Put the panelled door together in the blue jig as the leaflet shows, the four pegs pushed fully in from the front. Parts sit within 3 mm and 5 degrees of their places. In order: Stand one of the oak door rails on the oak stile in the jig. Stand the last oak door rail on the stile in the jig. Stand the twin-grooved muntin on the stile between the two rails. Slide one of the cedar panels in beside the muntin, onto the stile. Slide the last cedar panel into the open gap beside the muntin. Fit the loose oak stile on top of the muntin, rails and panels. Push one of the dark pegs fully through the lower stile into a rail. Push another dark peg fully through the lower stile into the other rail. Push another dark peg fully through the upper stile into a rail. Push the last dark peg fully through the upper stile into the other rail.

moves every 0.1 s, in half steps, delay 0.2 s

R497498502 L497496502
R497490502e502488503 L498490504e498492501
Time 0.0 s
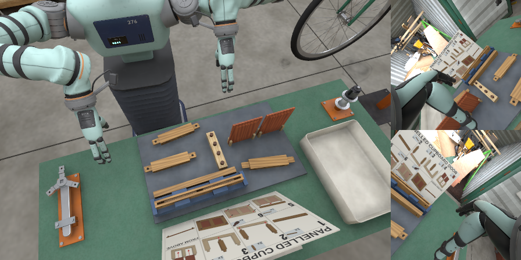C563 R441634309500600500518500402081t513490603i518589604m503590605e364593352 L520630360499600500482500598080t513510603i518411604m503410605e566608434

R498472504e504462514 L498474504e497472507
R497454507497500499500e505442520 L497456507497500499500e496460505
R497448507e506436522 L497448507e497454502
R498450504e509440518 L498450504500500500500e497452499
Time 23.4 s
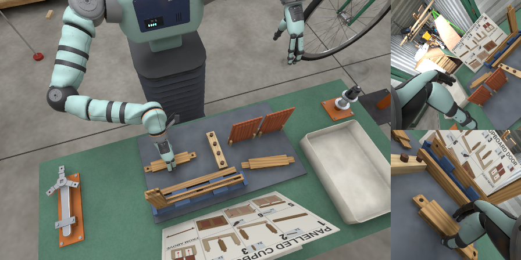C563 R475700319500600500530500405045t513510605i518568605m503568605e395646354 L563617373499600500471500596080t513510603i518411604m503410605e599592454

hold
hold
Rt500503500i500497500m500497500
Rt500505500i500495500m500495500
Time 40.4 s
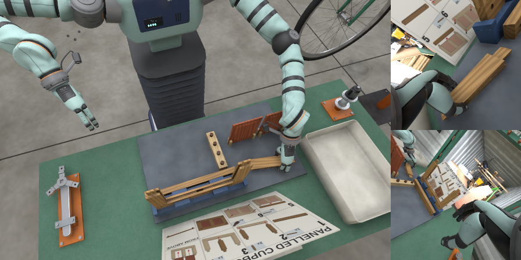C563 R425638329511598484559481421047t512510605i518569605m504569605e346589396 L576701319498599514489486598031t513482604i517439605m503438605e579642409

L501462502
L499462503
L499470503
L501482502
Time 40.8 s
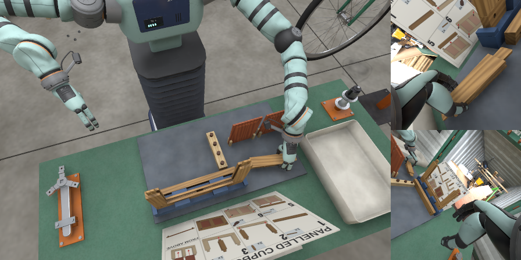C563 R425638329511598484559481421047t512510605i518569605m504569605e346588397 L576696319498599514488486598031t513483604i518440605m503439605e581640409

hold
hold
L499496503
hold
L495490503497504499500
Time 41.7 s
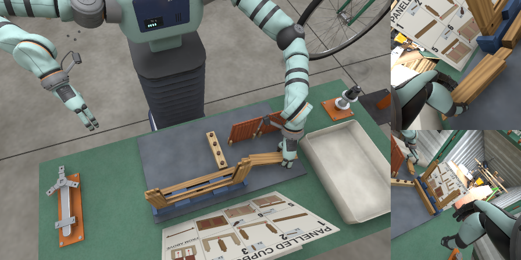C563 R425638329511598484559481421047t512510605i518569605m504569605e346588397 L574690319502599511491489599031t513483604i518440605m503439605e582638410

L451450509484520477500
L452448510484520477500
L452448510484520477500
L454448509483520475500
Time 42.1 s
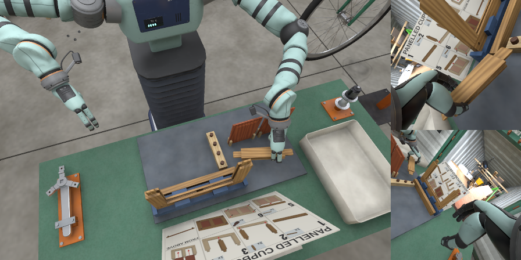C563 R425638329511598484559481421047t512510605i518569605m504569605e346588397 L564680320520598498504501600031t513483604i518440605m503439605e585636413

L451448509484518477500
L452448510484518477500
L452450510483520475500
L452450510483520475500
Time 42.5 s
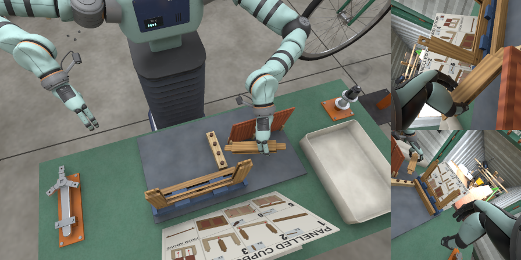C563 R425638329511598484559481421047t512510605i518569605m504569605e346589396 L556670321535592483518511598031t513483604i518440605m503439605e586634413

L454450509484520477500
L454448509484520477500e494482487
L455450511483520475500
L454452509484520474500
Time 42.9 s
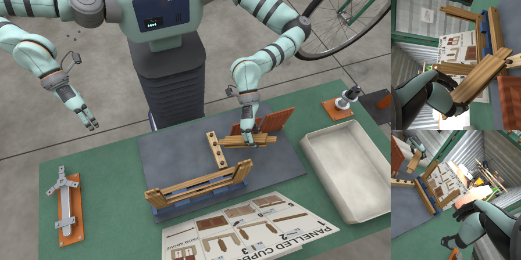C563 R425638329511598484559481421047t512510605i518569605m504569605e346589396 L545659323547581466536518592031t513483604i518440605m503439605e585632411

L455454507485518476500
L456464497484518477500
L456476485483520475500
L456486470483520475500
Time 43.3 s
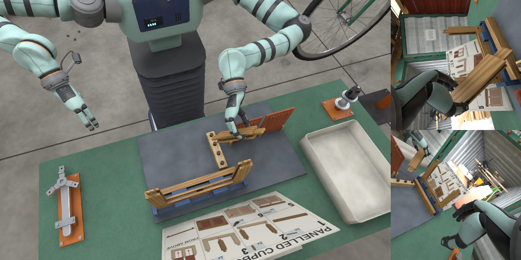C563 R425638329511598484559481421047t512510605i518569605m504569605e346588396 L534647323556564447554521581031t513483604i518440605m503439605e584629408

L455494462483520475500
L455500457483520475500
L457500456483520475500
L457500456483522475500e471494471
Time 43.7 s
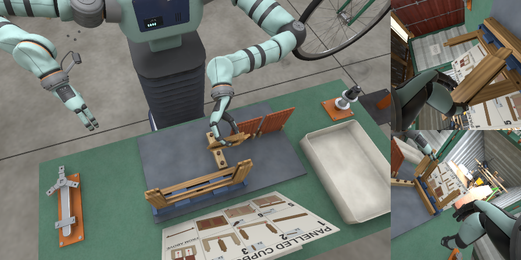C563 R425638329511598484559481421047t512510605i518569605m504569605e346588396 L524645315557545431570518569031t513483604i518440605m503439605e578630402

L457500456484522477500e471490471
L457502456484520477500e467494473
L457502456483520475500e464496475
L460502457483520475500e464496475
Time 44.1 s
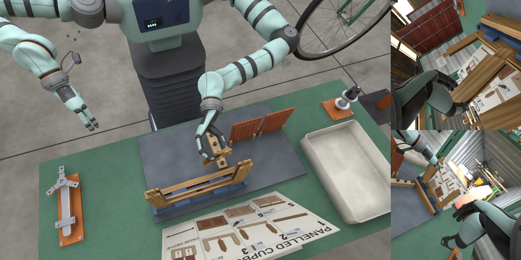C563 R425638329511598484559481421047t512510605i518569605m504569605e346589396 L514645304552525418582512556030t513483604i518440605m503439605e571629396

L461502458484520477500
L467506466487518482500
L479510478491512489500
L490512487496506493500
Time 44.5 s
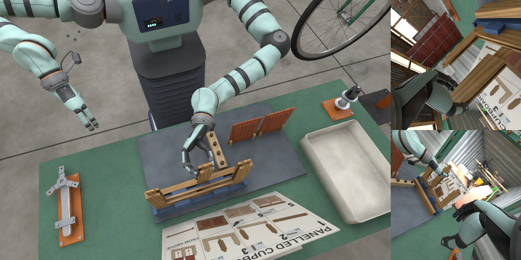C563 R425638329511598484559481421047t512510605i518569605m504569605e346589396 L504645294542505409591502542030t513483604i518440605m503439605e563628390

L498508497
L501504502500502500500
hold
hold
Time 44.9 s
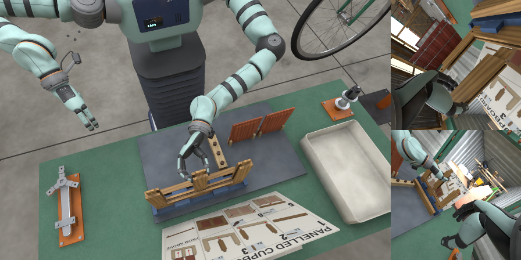C563 R425638329511598484559481421047t512510605i518569605m504569605e346589397 L502648291538501408592499538030t513483604i518440605m503439605e559630389

L502496503
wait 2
L504496502
hold
L502496503
hold
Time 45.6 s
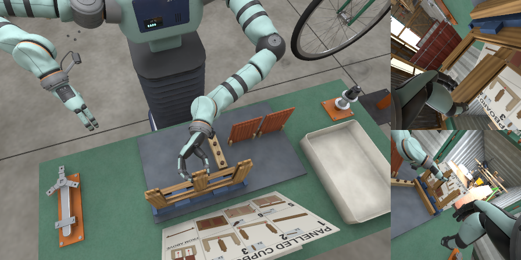C563 R425638329511598484559481421047t512510605i518569605m504569605e346589397 L502648291538501407593500538030t513483604i518440605m503439605e560630389

hold
L502500503497500499500
L501506502
hold
L501498502
hold
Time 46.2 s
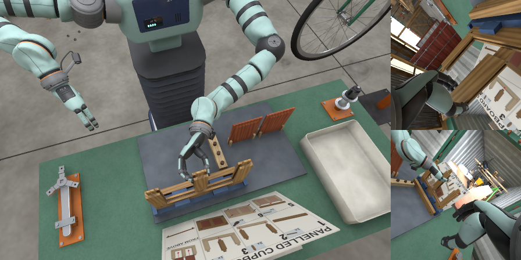C563 R425638329511598484559481421047t512510605i518569605m504569605e346589397 L502649291538500407593500538030t513483604i518440605m503439605e559631389

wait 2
L502500503
L501504502
L501506502
L502508503
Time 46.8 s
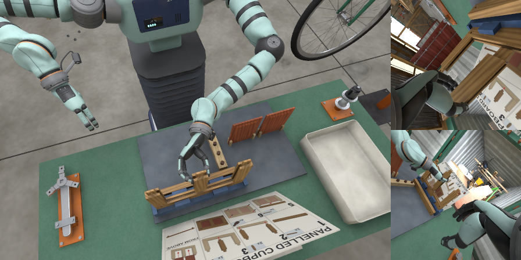C563 R425638329511598484559481421047t512510605i518569605m504569605e346589397 L502650290538500407593500538030t513483604i518440605m503439605e559632389

L502508503
L500508504
L500508504498498501500
L502506503
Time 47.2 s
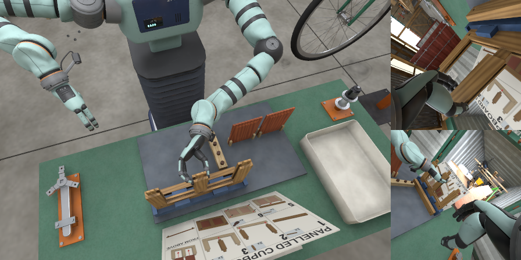C563 R425638329511598484559481421047t512510605i518569605m504569605e346589397 L502652290538500407593500538030t513483604i518440605m503439605e559634389

L500506504
L500508504
L502508503
L501506502
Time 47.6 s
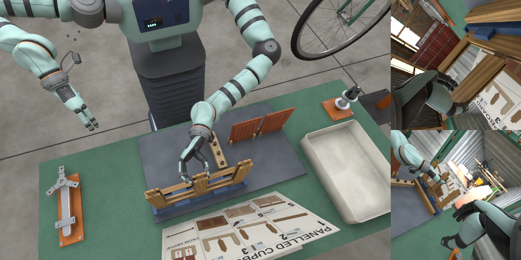C563 R425638329511598484559481421047t512510605i518569605m504569605e346589397 L502655290539499408592500539030t513483604i518440605m503439605e558636390

L499506503
L500506504
L502502503
hold
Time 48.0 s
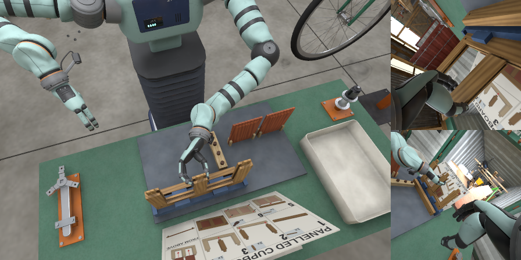C563 R425638329511598484559481421047t512510605i518569605m504569605e346589397 L502657290539499408592500539030t513483604i518440605m503439605e557638390

hold
hold
Lt501484496i499510498m501506498
Lt501500500i500501500m500501500
Lt500501500i500499500m500499500
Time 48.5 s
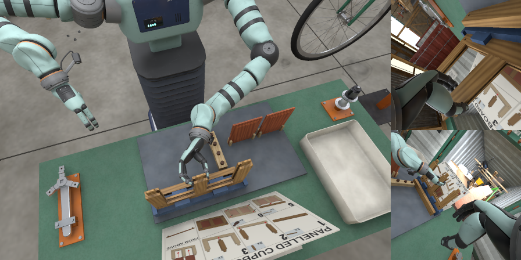C563 R425638329511598484559481421047t512510605i518569605m504569605e346589396 L502658291539499408592500539030t513483604i518440605m503439605e557638390

Lt500501500i500498500m500498500
L502498503t500501500i500498500m500497500
Lt500502500i500498500m500497500
Lt500507500i500492500m500493500
Lt500505500m500495500
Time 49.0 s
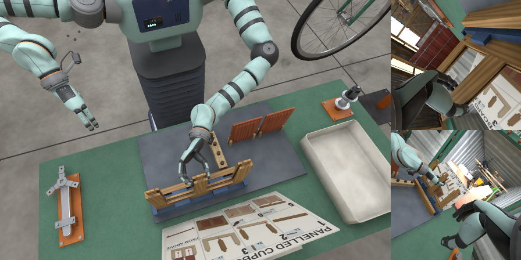C563 R425638329511598484559481421047t512510605i518569605m504569605e346589396 L502658291539499408592500539037t513486605i518437605m503436605e557638390

Li500496500m500497500
hold
Rt500506500i500494500m500495500 L500496507
Rt500510500i500490500 L496496516t500499500e500498500
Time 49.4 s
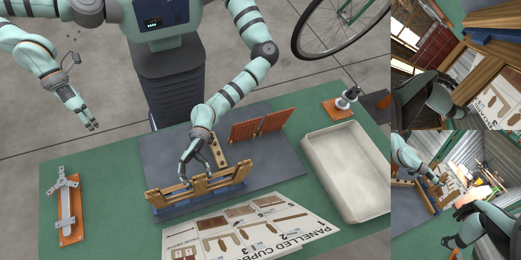C563 R425638329511598484559481421047t512510605i518569605m504569605e346589396 L502658291539499408592500539047t512491605i518430605m503431605e557638390

Rt500505500i500495500m500495500 L491496531500498500500e507500503
Rt500504500i500495500m500495500 L488494545499498503500e511506507
Rt500503500m500495500 L488490557502496508500
Rt500504499i499496499m500499499 L490480565508492514500
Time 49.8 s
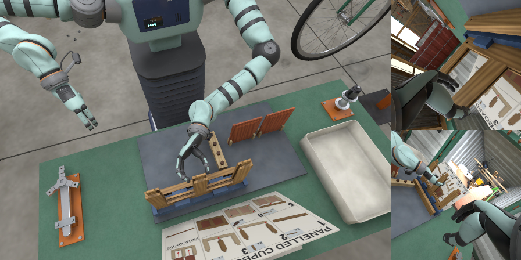C563 R425638329511598484559481421034t513516605i518562605m504564605e346588396 L500658295539500408592500539046t513490605i518431605m503431605e558638391

Rt500501500i500499500m500498500 L495476569511490519500
Rt500503500i500497500m500498500 L501470570513488525500
R509498504t501509498i500494499m500496499 L504466572515484528500e514522519
R525500506502502499500t500502500i500499500m500499500 L506466571515484528500e508524516
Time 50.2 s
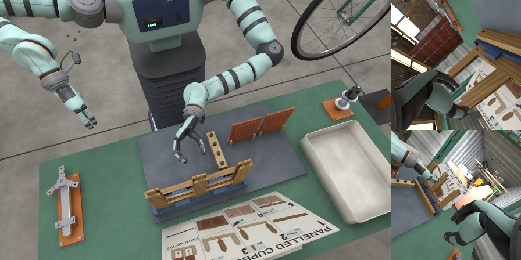C563 R425638329511598484559481421028t513519604i518559605m504561605e346589396 L498654309544511411589508545046t513490605i518431605m503431605e563641394

R548504506505504497500t500498500i500502500 L513470567515484528500e508528521
R573510509507506496500 L526474562515484528500
R591512510507506496500 L541476555515484528500
R599514512507506496500e556530403 L555482548515484528500
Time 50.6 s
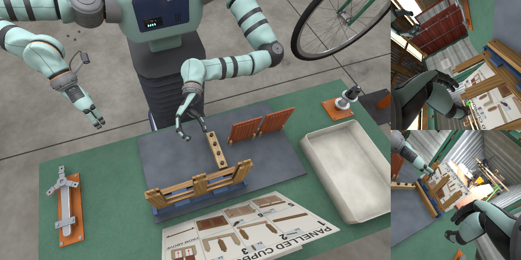C563 R432639330513598487557482420024t513522604i518557605m504559605e348591391 L500649325549532419580520556046t513490605i518431605m503431605e566646399

R603514515506508494500 L562484544515484528500
R603514515506508494500 L565484542515484528500e533510539
R603514515507508493500 L565484542515484528500e536504539
R602514513507508493500 L564484543515484528500e535502542
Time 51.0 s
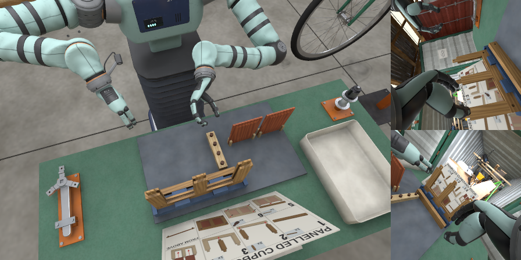C563 R454643332516598492552485416026t513520604i518558605m504559605e359598370 L512646335548551429568529567046t513490605i518431605m503431605e571652407

R600516514507506493500 L567484544515484528500e536500544
R600516514509506495500 L565484542517486527500
R602516513507508496500 L565486542518486529500
R602514513506508494500 L568486543516484530500
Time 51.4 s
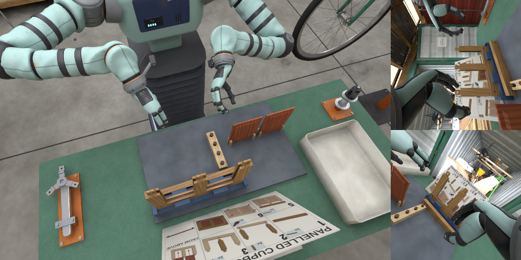C563 R477647335520598497546488412026t513520604i518558605m504559605e380603353 L526644345542569441554533577046t513490605i518431605m503431605e579652416

R600514514507508493500 L568486543515484528500
R597516513507508493500 L567486541517484527500
R597516513507508493500 L565486542518484529500
R598514511507508493500 L563486541517484527500
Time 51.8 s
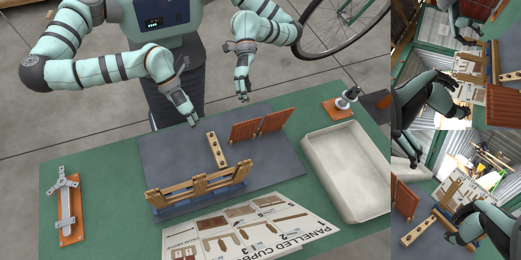C563 R500651337523597502540492409026t513520604i518558605m504559605e403607345 L541642354531583454538533587046t513490605i518431605m503431605e588649428

R598514511506506491500 L563486541517486527500
R598516511506506491500 L565486542517486527500
R593516511507508493500 L563486541516486526500e516480568
R590514509507508493500 L557488540516486526500e508486559
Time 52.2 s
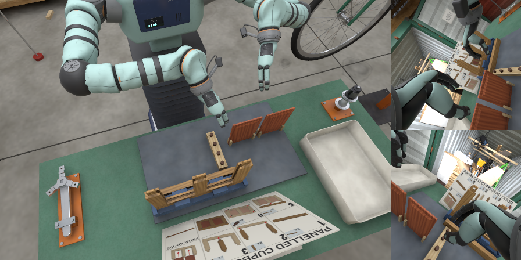C563 R520655340527596506536496407026t513520604i518558605m504559605e425612345 L553640362518593467523529593046t513490605i518431605m503431605e597641444

R574512506505506492500 L548490532513488520500
R550506505503504493500 L532492522508492514500
R525502503 L517494513505496509500
R506500499
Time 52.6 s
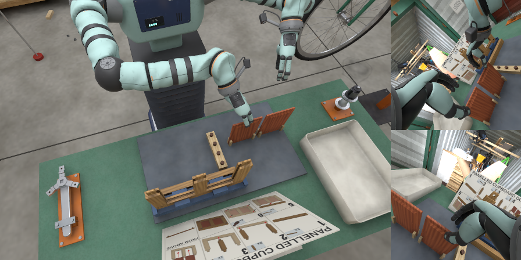C563 R542659342531595510530500405026t513520604i518558605m504559605e444615351 L567638372501598479508521597046t513490605i518431605m503431605e599637458

L498496501502498499500
hold
L497498502
hold
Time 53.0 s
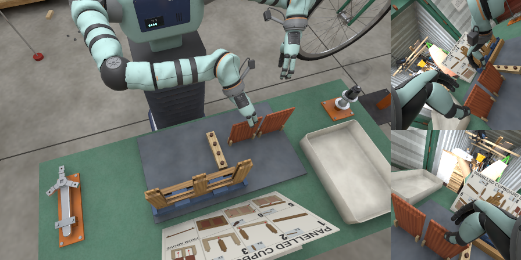C563 R544659342532594510530500405026t513520604i518558605m504559605e448616353 L568638373499598481505519598046t513490605i518431605m503431605e599636460

hold
R496496500 L494498501
L491498501
hold
R497496502
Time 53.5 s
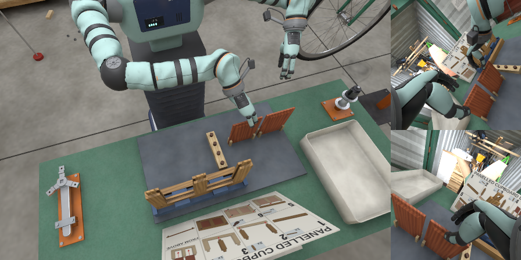C563 R544659342532594510530500405026t513520604i518558605m504559605e447616353 L568638373499598481505519598046t513490605i518431605m503431605e599636460

hold
hold
R497502502
R494512501502502499500
R494524501
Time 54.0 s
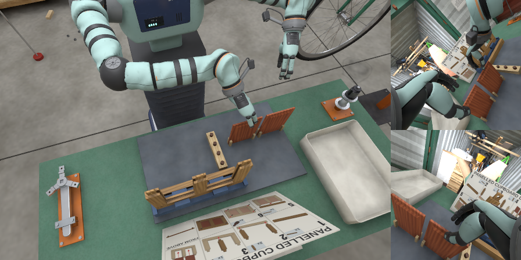C563 R544659342532594510530500405026t513520604i518558605m504559605e447616352 L568638373499598481505519598046t513490605i518431605m503431605e599636460

R496534500
R497536502
R497532502
R497524502
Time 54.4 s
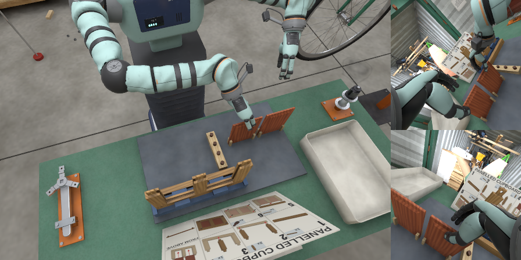C563 R543665342533594511529501404026t513520604i518558605m504559605e447620353 L568638373499598481505519598046t513490605i518431605m503431605e599636460

R497514502e504504502
R498504501
hold
R497498502
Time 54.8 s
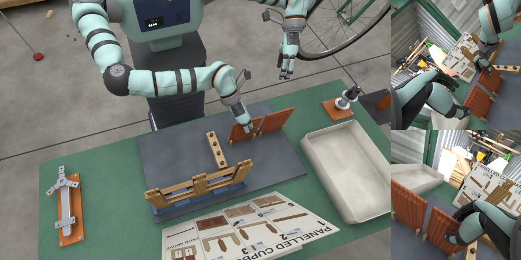C563 R543671342533594511529501404026t513520604i518558605m504559605e447623353 L568638373499598481505519598046t513490605i518431605m503431605e599636460

Rt500503500i500498500m500497500
Rt500504500i500496500m500495500
Rt500504500
Rt500504500i500496500m500495500
Rt500503500i500496500m500495500
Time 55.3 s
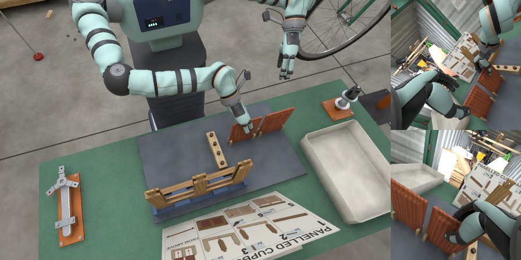C563 R543671342533594511529501404023t513522604i518557605m504557605e447623353 L568638373499598481505519598046t513490605i518431605m503431605e599636460

Rt500503500i500496500m500495500
Rt500503500i500496500m500495500
Rt500503500i500496500m500495500
Rt500504500i500495500m500499500
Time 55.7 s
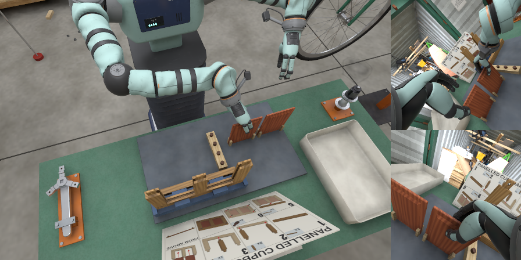C563 R543671342533594511529501404013t513526604i518552605m504551605e447623353 L568638373499598481505519598046t513490605i518431605m503431605e599636460

Rt500499500i500495500
Rt500501500i500499500m500498499
Rt500507498i499497498m500496498
Rt501513496i499494497m500494498
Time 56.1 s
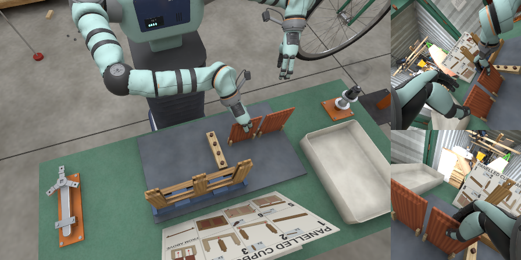C563 R543671342533594511529501404010t513526605i518548606m504549606e447623353 L568638373499598481505519598046t513490605i518431605m503431605e599636460

Rt501515495i499492497m500494498
R497494502
R497488502
R497478502
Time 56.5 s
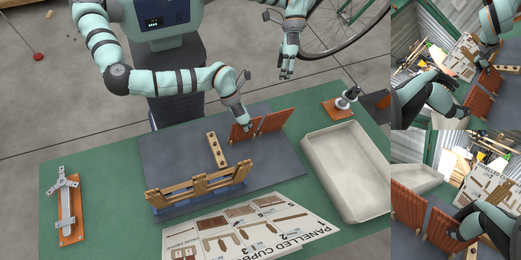C563 R543671342533594511529501404008t513528604i517548605m504548606e447623353 L568638373499598481505519598046t513490605i518431605m503431605e599636460

R498466501m500494497
R498460501
R497458502
R497458502
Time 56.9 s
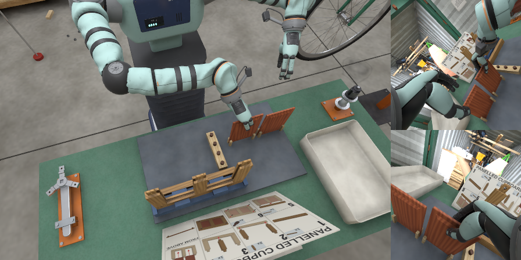C563 R543666342533594511529501404007t513528604i517547605m503548606e447621353 L568638372499598481505519598046t513490605i518431605m503431605e599636460

R497466502
R497476502
R497486502
hold
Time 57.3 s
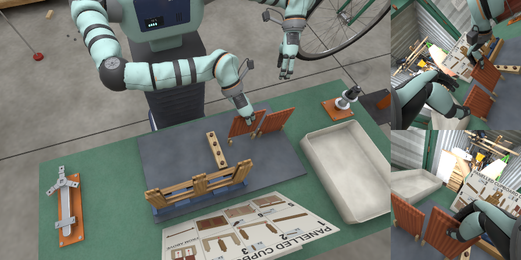C563 R543659342533594510529501404007t513528604i517548605m503547605e447616352 L568638373499598481505519598046t513490605i518431605m503431605e599636460

hold
R497494499
R489486493
R477476481
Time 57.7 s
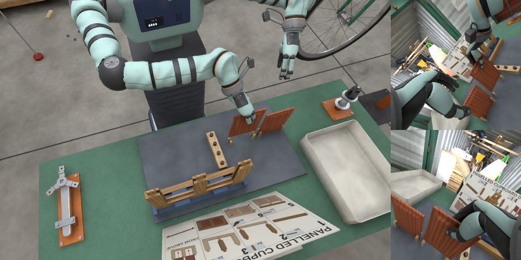C563 R543658342533594511529501404007t513528604i517548605m503547605e447616352 L568638373499598481505519598046t513490605i518431605m503431605e599636460

R463458466500498500500
R450444453
R443436446
R440432443
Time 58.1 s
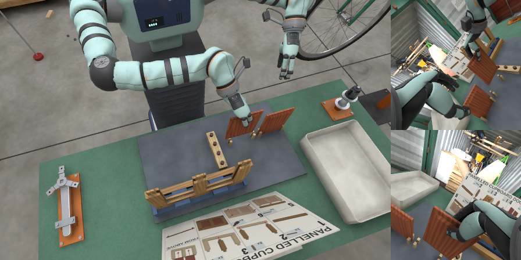C563 R538652336533594511530501405007t513528604i517548605m503547605e442613350 L568638373499598481505519598046t513490605i518431605m503431605e599636460

R440430443
R441432442497498499500
R441432442
R438432441
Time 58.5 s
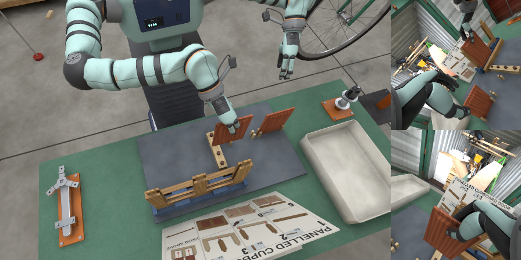C563 R525637323533594511530500405007t513528604i517548605m503547605e430607346 L568638372499598481505519598046t513490605i518431605m503431605e599636460

R440432443
R441430442
R441430442
R440432443497498499500
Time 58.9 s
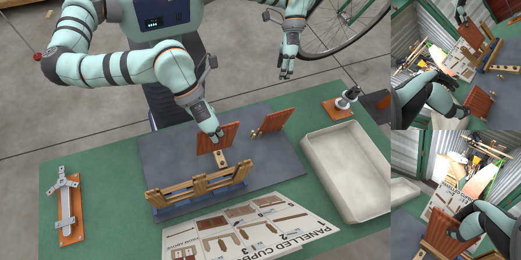C563 R512623310533594510531499405007t513528604i517548605m503547605e420601346 L568638372499598481505519598046t513490605i518431605m503431605e599636460

R438432441
R438436441
R440448443
R442464444t500513496i500492497m501495498
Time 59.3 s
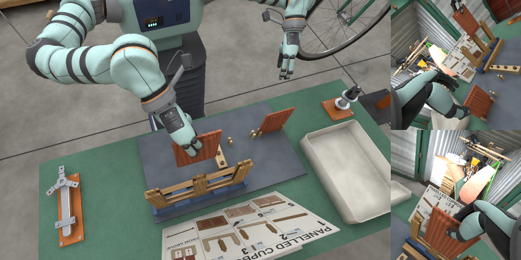C563 R499608296533594510532499405007t513528604i517548605m503547605e415596346 L568638373499598481505519598046t513490605i518431605m503431605e599636460

R451488455497500499500
R464506468
R478512483
R491510496500500500500
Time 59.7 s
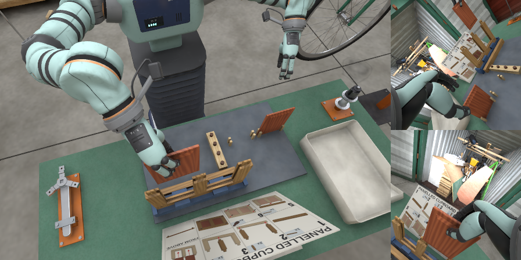C563 R488603285533594509532498405007t513528604i517548605m504548606e414594347 L568638372499598481505519598046t513490605i518431605m503431605e599636460

hold
hold
hold
hold
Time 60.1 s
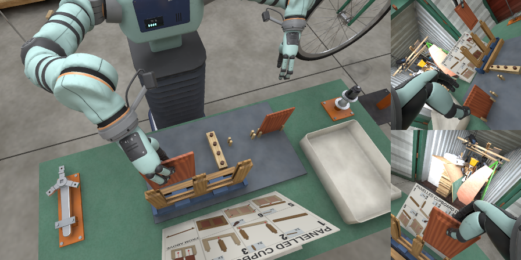C563 R487606283533594509532498405007t513528604i518548605m504548606e413595346 L568638372499598481505519598046t513490605i518431605m503431605e599636460

R499504503498504501500
R499512503498506501500
R497520502
R497526502
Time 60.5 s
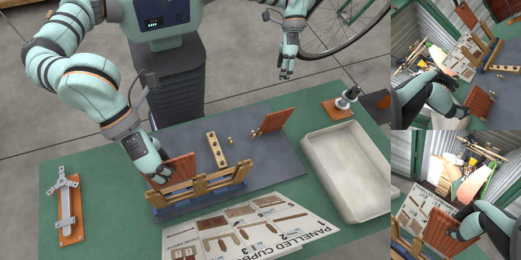C563 R487606283533594509531498405007t513528604i518548605m504548606e413595346 L568638373499598481505519598046t513490605i518431605m503431605e599636460

R497526502
R497522502
R497510502
hold
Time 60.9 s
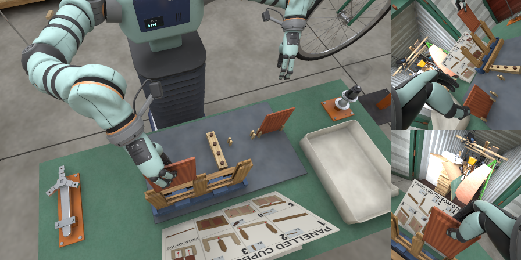C563 R487613283533594508530497405007t513528604i518548605m504548606e411599346 L568638372499598481505519598046t513490605i518431605m503431605e599636460

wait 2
R497500502500502500500
R495504503
R495506503e496498500
R497506502
